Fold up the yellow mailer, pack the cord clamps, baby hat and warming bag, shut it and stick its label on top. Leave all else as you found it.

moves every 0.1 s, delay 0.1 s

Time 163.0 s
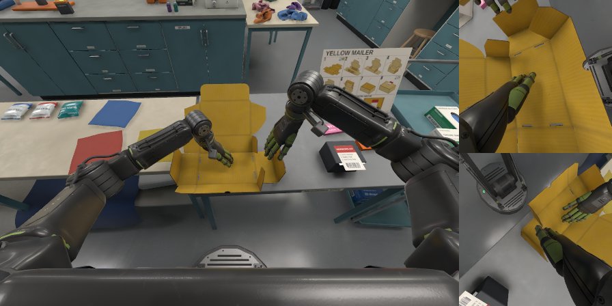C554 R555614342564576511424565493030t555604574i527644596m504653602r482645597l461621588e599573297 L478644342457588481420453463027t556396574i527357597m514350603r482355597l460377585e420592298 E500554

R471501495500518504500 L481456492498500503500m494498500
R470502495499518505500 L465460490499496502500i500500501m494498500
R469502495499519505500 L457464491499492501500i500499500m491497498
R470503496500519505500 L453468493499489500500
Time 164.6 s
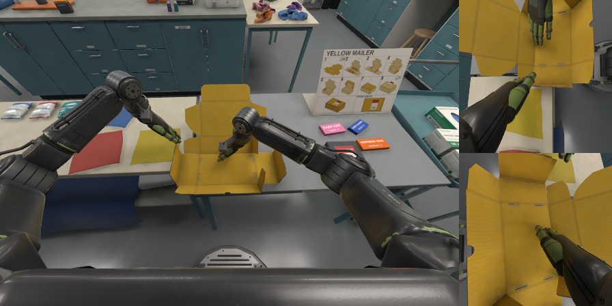C554 R513645342540587470431550552030t555604574i527644596m504653602r482645597l461621588e571592301 L430620345459585466435447446028t556396574i527359600m504347602r482355597l460377585e393577289 E500554

R511507508500484500500m500499501
R513508507500484499500
R512509506499486499500m500499502r499500500
R509509503498491498500m500499502
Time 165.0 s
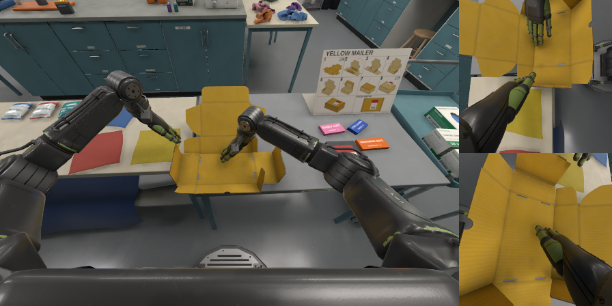C554 R516647347543588482420547536031t555604574i527644596m504656599r483644598l461620588e573590302 L430620346459585467435447446028t556396574i527359600m504347602r482355597l460377585e393577290 E500554

R505507500
Rm500497504
Rm500496505
R501503498m500495506
R496492499m500495507
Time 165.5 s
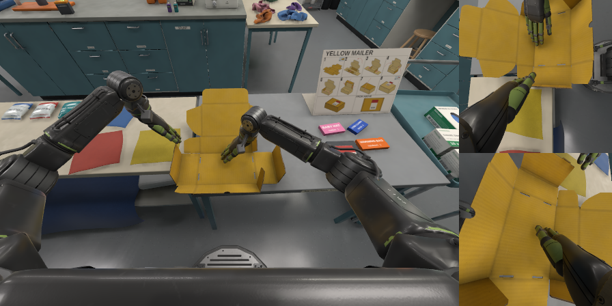C554 R517647347543589484418546534031t555604574i527644596m505656599r483644598l461620588e574590302 L430620346459585467435447446028t556396574i527359600m504347602r482355597l460377585e393577290 E500554

R493483499m500494507
R501490493m500496504r500501500
R512503487m500501499
R514511487m500503497
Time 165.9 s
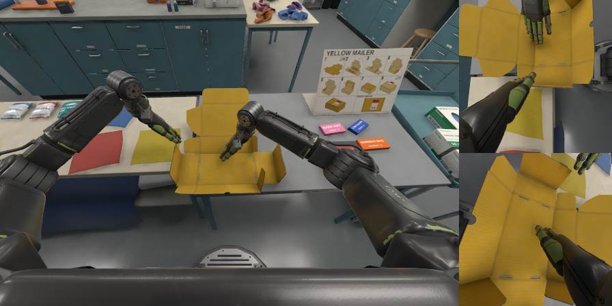C554 R517644345546587482419549533028t555604574i527644596m504650605r482645597l461620588e575590301 L431620345459585466435447446028t556396574i527359600m504347602r482355597l460377585e393577289 E500554

R509510493m500501498r500501499
R506511496r500501498
R505513497m501497503
R504511497m501497503
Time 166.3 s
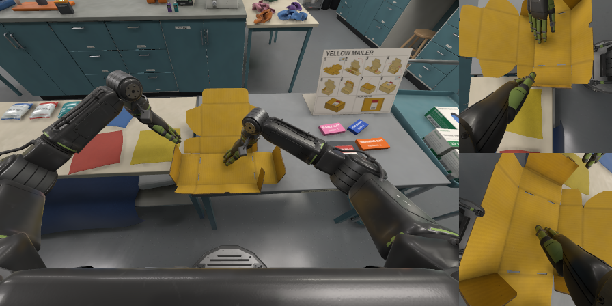C554 R520647344544588483419547534032t555604574i527644596m504657597r482645598l460621588e577591300 L430620346459585467435447446028t556396574i527359600m504347602r482355597l460377585e393577290 E500554

R503510497m501497504r500501498
Rm501496506
Rm501495508
Rr500502497 Li500499499
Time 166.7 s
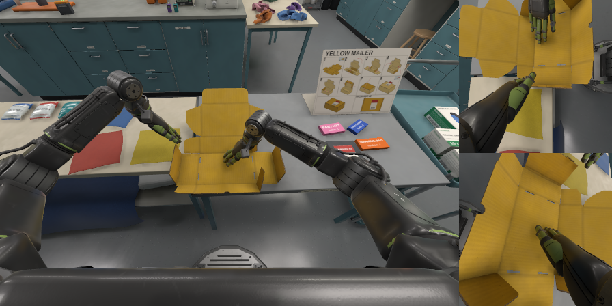C554 R520648344542589484418545535032t555604574i527644596m505659595r483643600l460621588e578592299 L430620346459585467435447446028t556396574i527359600m504347602r482355597l460377585e393577290 E500554

Rm500491510r500500499 Lt501504503i497509509m500507507r500502502
Rm500490511 Lt500514510i491538524m499545523r501520515l501508508
Rm500490511r500500499 Lt494528513i491571526m500591508r504572519l506542520
Rm500492510r500504495 Lt482539508i495577513m502594468r507597484l515576501
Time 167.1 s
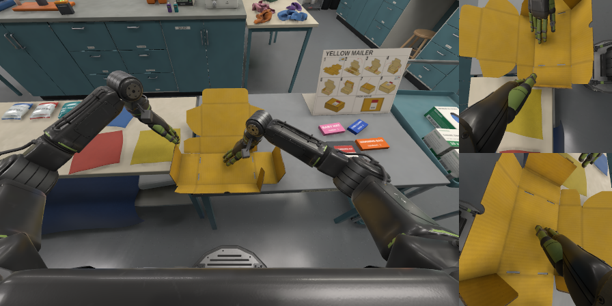C554 R520648344541590484417544535031t555604574i527644596m505657597r483641603l460621588e578592299 L430620346459585467435447446009t555405582i520384619m503378622r483370609l460383590e393577290 E500554

Rm500492509r499505493 Lt470544497i499549501m503557450r506573454l516570468
Rm500491511 Lt476532495i501523497r503530452l504537459
Rm500489512r500504495l500499501 Lt486516495i500509498r501505477l505508473
Rl500502497 Li500503499m500501497l503500492
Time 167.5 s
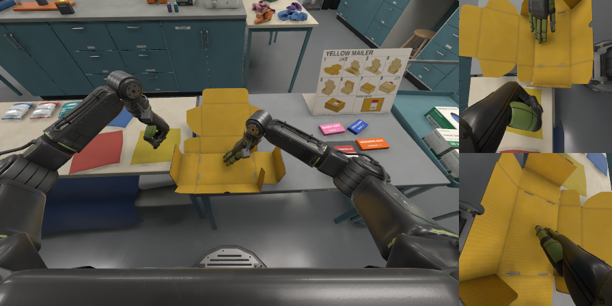C554 R520648344541590484417544535031t555604574i527644596m504657598r482642601l460621588e578592299 L430620346459585467435447446000t526452583i517447626m506456576r490459570l476461565e393577290 E500554

Rm500489512 L501500501500498499500t498502498i500503499l501500497
R504509496m500488513 L505502507500493496500i500503499m500500499
R505510496m500487513 L510504513501487493500t498502499
L512505516502484491500
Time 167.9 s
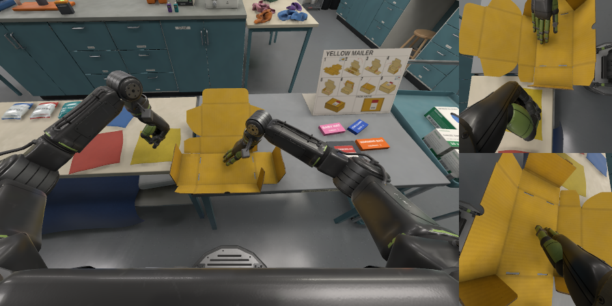C554 R520648344541590485417544535031t555604574i527644596m504656599r483642601l461621588e579592299 L432620348465587464437450441000t523455581i517452624m506456575r490460567l477461560e395578291 E500554

Rm500486514 L511505516502483491500
R505510496m500486514 L511504516502483491500t499500500
L511505516502483491500
Rm500486515 L511505516501483491500
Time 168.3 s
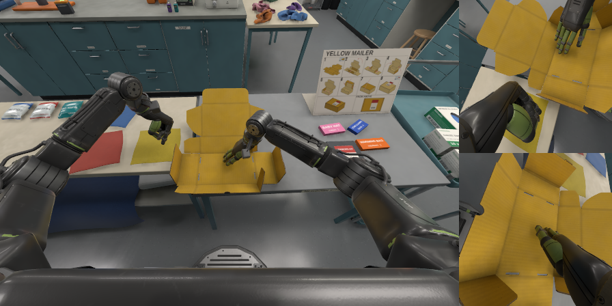C554 R520648344540590485417543535031t555604574i527644596m504655599r483643601l461621588e579592299 L437623355487591460448460425000t521456580i517453624m506456574r490460567l477461560e397581291 E500554

Rm500485515 L511505515501483491500
Rm500484516 L511505515502483491500
L511506515502484491500
Rm500484516 L511506515502484491500
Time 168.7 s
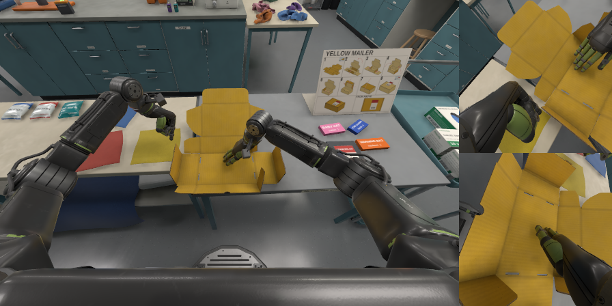C554 R520648344540590485417543535031t555604574i527644596m504655600r483643601l461621588e579592299 L443626362509592462463467413000t521456580i517453624m506456574r490460567l477461560e400585291 E500554

Rm500483516 L511505515502483491500
L512505515502483491500
L512506515501483491500
Rm500483516r499500500 L511511516500484491500
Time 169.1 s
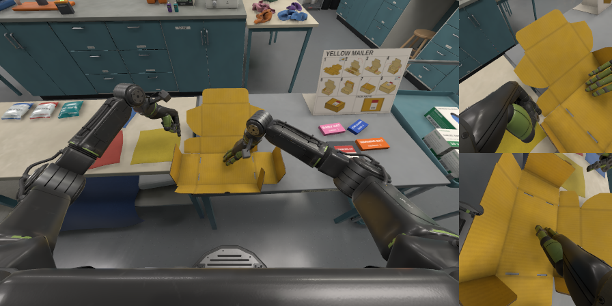C554 R519648344540590485416543535030t555604574i527644596m504654601r483643601l461621588e579592299 L448628369530590469482474405000t521456580i517453624m506456574r490460567l477461560e403589291 E500554

L511516518498485492500
Rm500483516r500500499 L509524521495487492500
Rm500482516l500499501 L508531520493489493500
Rr500500499l499502497 L505532512494493496500
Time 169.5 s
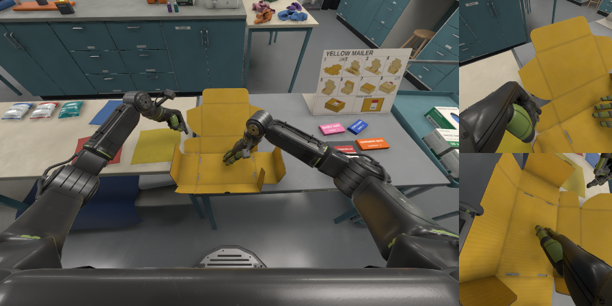C554 R519648344540590485416543535030t555604574i527644596m504654601r483641603l461621588e579592299 L452637377547584472498470405000t521456580i517453624m506456574r490460567l477461560e412592295 E500554

Rr500505494 L503527502
Rm500482516 L501518494500499500500
L499508487e491506490
Rm499482516 L499498479e482505485
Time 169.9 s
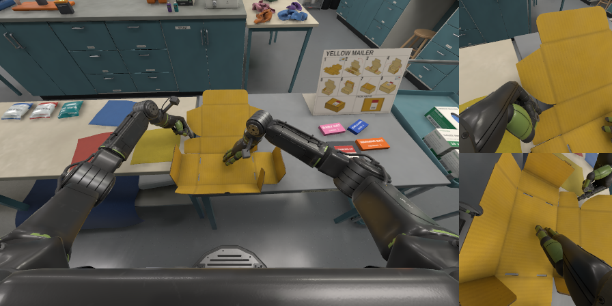C554 R519648344540591485416542535030t555604574i527644596m506653602r483642602l460621588e579592299 L453646378551581472502466406000t521456580i517452625m506456574r490460567l477461560e413594293 E500554

Rr499503496 L501489474499502500500
Rm496483516 L503488476498506496500i500502499
L504493481498510491500
Rm495485514 L506499485497513489500
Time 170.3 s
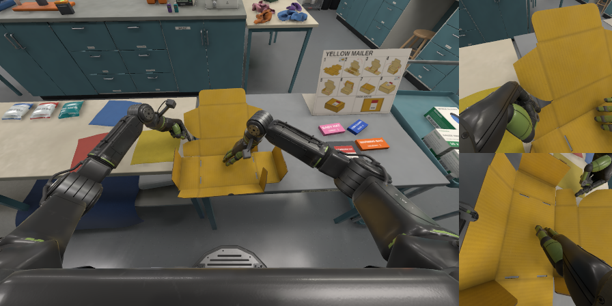C553 R520647344540591486416542534029t555604574i527644596m508651604r483642601l460621588e579592299 L453641371553579471497467406000t521456580i517449625m506456574r490460567l477461560e407595289 E500554

Rm494485513 L508502485496515488500i500502500
Rm494485513 L512503484496515489500
Rm493485513 L516503482497512491500i500501500
Rm493486512 L522504481501508495500
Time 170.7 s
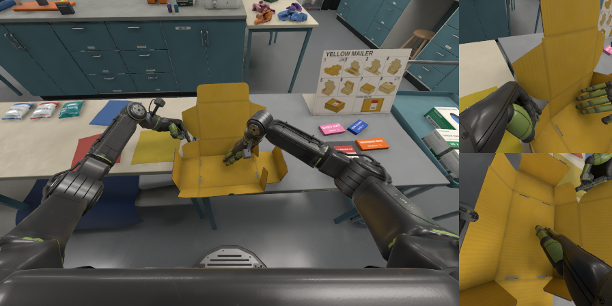C553 R520647344539591486416542534028t555604574i527644596m508651605r482642601l460621588e579592299 L455639367559569458475467409000t521456580i518455624m506456574r490460566l477461560e410596290 E500554

Rm492486512 L524498484506503496500i500501500
Rm491486511 L524498488512501495500i500499500
Rm492487511 L527500492516501494500
Rm495489509l500499501 L528503496518501495500i500499500
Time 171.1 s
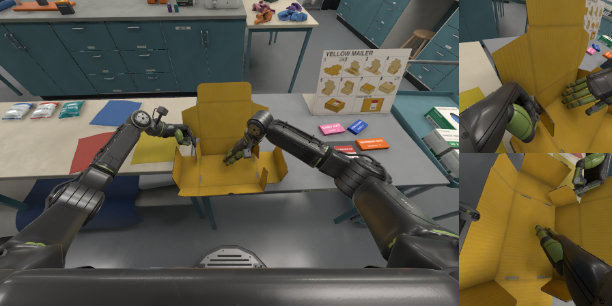C553 R520647345539591486416542534028t555604574i527644596m502650606r482642601l460621588e580592299 L464640361563569464470480407000t521456580i518454624m506456574r490460566l477461560e408603282 E500554

Rl500502497 L528505498518501497500i499497501
Rm502491508 L525505500517501502500i499496502
Rm505492508 L520505501517501507500
Rm506492508 L514507502516500510500
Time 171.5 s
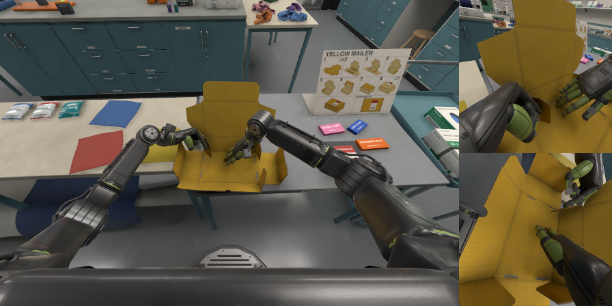C553 R520647345540591486416542535028t555604574i527644596m495650605r482642601l461620589e579592299 L474643361563575482469504405000t521456580i517451625m506456574r490460566l477461560e410609276 E500554

Rm507492508 L511508503514499511500
Rm508492508 L510510505509499508500i500501500
Rm509493508 L507510505
Rm509493508 L496497499496500499500i500502500
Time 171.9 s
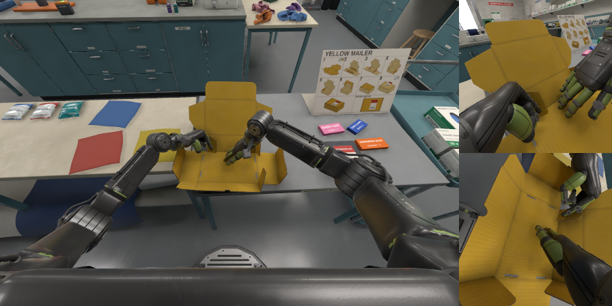C553 R520648345540591486417542536028t555604574i527644596m497651604r482642601l461621588e579592299 L478647363553585496468516407000t521456580i517451625m506456574r490460566l477461560e413610276 E500554

Rm510493507 L483480492491501497500
Rm510493507 L472470488490501498500
Rm508493507 L469470486491500500500i500501500
Rm509494507 L472472484495500502500i500501500e471484493
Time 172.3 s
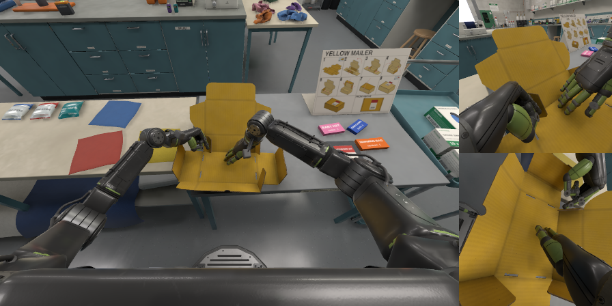C554 R520648345540591486417542537029t555604574i527644596m499652603r482642601l461621588e579592299 L470639359555582486468506405000t521456580i517453624m506456574r490460566l477461560e404606274 E500554

Rm509494506 L478474481500501504500i500499500
Rm510494506 L486477477505501505500
Rm510494506 L491479474508501505500
Rm511494506 L494479473510502506500i500498501
